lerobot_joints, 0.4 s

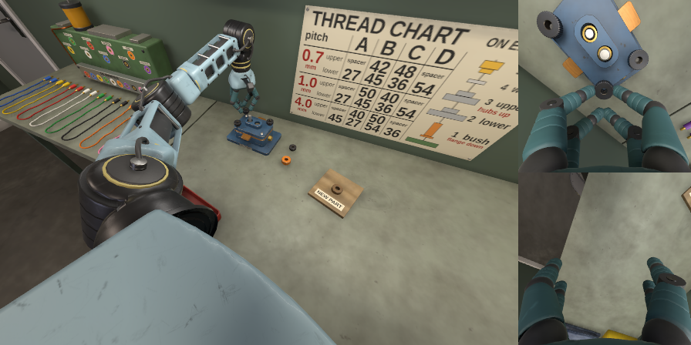R joints 168 50 -147 116 -47 87 172, 375 -249 270, -1 0 -100, 66 75 -1, 112, tips 19 -66 131, 19 66 131, -19 66 131, -19 -66 131. L joints 59 63 -39 62 -113 104 148, 492 551 98, 0 0 -100, -93 37 0, 20, tips 19 17 130, 19 -19 130, -19 -7 131, -19 4 131. Torso joints 683. Base. Head 47 52. Camera 104 56 515, 42 44 -79, 73 -68 0
{"right_j1.pos": 168.1, "right_j2.pos": 49.8, "right_j3.pos": -146.6, "right_j4.pos": 116.1, "right_j5.pos": -46.9, "right_j6.pos": 86.7, "right_j7.pos": 172.0, "right_grip.pos": 100, "right_thumb_x.pos": 18.6, "right_thumb_y.pos": -65.9, "right_thumb_z.pos": 131.1, "right_index_x.pos": 18.6, "right_index_y.pos": 65.7, "right_index_z.pos": 131.2, "right_middle_x.pos": -18.6, "right_middle_y.pos": 65.7, "right_middle_z.pos": 131.2, "right_ring_x.pos": -18.6, "right_ring_y.pos": -65.7, "right_ring_z.pos": 131.2, "left_j1.pos": 59.5, "left_j2.pos": 63.2, "left_j3.pos": -38.8, "left_j4.pos": 62.1, "left_j5.pos": -113.5, "left_j6.pos": 103.5, "left_j7.pos": 148.4, "left_grip.pos": 18, "left_thumb_x.pos": 18.9, "left_thumb_y.pos": 17.2, "left_thumb_z.pos": 130.3, "left_index_x.pos": 18.6, "left_index_y.pos": -19.1, "left_index_z.pos": 130.5, "left_middle_x.pos": -18.6, "left_middle_y.pos": -6.6, "left_middle_z.pos": 131.0, "left_ring_x.pos": -18.6, "left_ring_y.pos": 3.9, "left_ring_z.pos": 131.1, "t1.pos": 682.5, "forward.pos": 0.0, "left.pos": 0.0, "turn_left.pos": 0.0, "pan.pos": 46.8, "tilt.pos": 52.5}

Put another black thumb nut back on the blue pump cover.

{"right_j1.pos": 168.1, "right_j2.pos": 49.7, "right_j3.pos": -146.6, "right_j4.pos": 116.0, "right_j5.pos": -46.9, "right_j6.pos": 86.7, "right_j7.pos": 172.0, "right_grip.pos": 100, "right_thumb_x.pos": 18.6, "right_thumb_y.pos": -65.8, "right_thumb_z.pos": 131.2, "right_index_x.pos": 18.6, "right_index_y.pos": 65.7, "right_index_z.pos": 131.2, "right_middle_x.pos": -18.6, "right_middle_y.pos": 65.7, "right_middle_z.pos": 131.2, "right_ring_x.pos": -18.6, "right_ring_y.pos": -65.7, "right_ring_z.pos": 131.2, "left_j1.pos": 59.1, "left_j2.pos": 63.1, "left_j3.pos": -38.9, "left_j4.pos": 61.9, "left_j5.pos": -113.5, "left_j6.pos": 103.0, "left_j7.pos": 148.4, "left_grip.pos": 5, "left_thumb_x.pos": 18.9, "left_thumb_y.pos": 6.2, "left_thumb_z.pos": 126.3, "left_index_x.pos": 18.6, "left_index_y.pos": -0.7, "left_index_z.pos": 123.1, "left_middle_x.pos": -18.6, "left_middle_y.pos": 13.3, "left_middle_z.pos": 120.4, "left_ring_x.pos": -18.6, "left_ring_y.pos": -15.7, "left_ring_z.pos": 120.4, "t1.pos": 682.5, "forward.pos": -0.1, "left.pos": -0.1, "turn_left.pos": 0.0, "pan.pos": 46.8, "tilt.pos": 52.5}
